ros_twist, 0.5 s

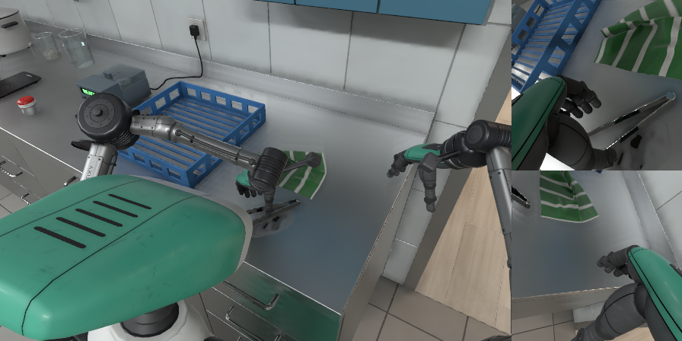R 633 -228 125, 0 0 -100, 57 82 0, 96, tips 15 -12 123, 21 106 124, 4 106 126, -13 107 122, -28 104 102. L 498 71 51, 0 1 -100, -60 -80 0, 58, tips 15 -10 124, 21 -83 125, 4 -84 125, -13 -84 122, -27 -86 109. Camera 34 -266 652, 60 45 -66, 55 -83 -7

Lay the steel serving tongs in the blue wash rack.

right_twist: {linear: {x: 0.000, y: 0.000, z: 0.000}, angular: {x: 0.00, y: 0.00, z: 0.00}}
right_gripper: {position: 0.096}
right_thumb: {thumb_x: 0.000, thumb_y: 0.000, thumb_z: 0.000}
right_index: {index_x: 0.000, index_y: 0.000, index_z: 0.000}
right_middle: {middle_x: 0.000, middle_y: 0.000, middle_z: 0.000}
right_ring: {ring_x: 0.000, ring_y: 0.000, ring_z: 0.000}
right_little: {little_x: 0.000, little_y: 0.000, little_z: 0.000}
left_twist: {linear: {x: 0.001, y: -0.001, z: -0.030}, angular: {x: 0.00, y: 0.00, z: 0.00}}
left_gripper: {position: 0.058}
left_thumb: {thumb_x: 0.000, thumb_y: 0.000, thumb_z: 0.000}
left_index: {index_x: 0.000, index_y: 0.000, index_z: 0.000}
left_middle: {middle_x: 0.000, middle_y: 0.000, middle_z: 0.000}
left_ring: {ring_x: 0.000, ring_y: 0.000, ring_z: 0.000}
left_little: {little_x: 0.000, little_y: 0.000, little_z: 0.000}
